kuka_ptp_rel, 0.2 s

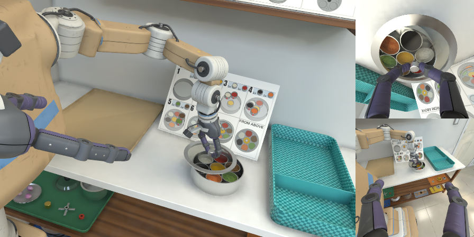R joints 88 38 -37 142 -69 8 -137, 279 -28 457, 18 86 -47, 96 -25 -8, 126, tips 0 -74 146, 0 74 147. L joints 71 64 -78 92 -80 -25 75, 401 509 98, 18 22 -96, -77 64 0, 14, tips 0 16 145, 0 -15 146. Torso joints 591. Base. Camera 473 -286 659, -21 84 -50, 94 31 12

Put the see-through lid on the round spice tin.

R: PTP_REL {A1 0.03, A2 -0.05, A3 -0.02, A4 0.06, A5 -0.01, A6 -0.05, A7 0.08}
L: PTP_REL {A1 2.43, A2 -2.34, A3 -2.76, A4 -4.66, A5 2.02, A6 1.61, A7 -3.67}
L: GRIP(0.3)
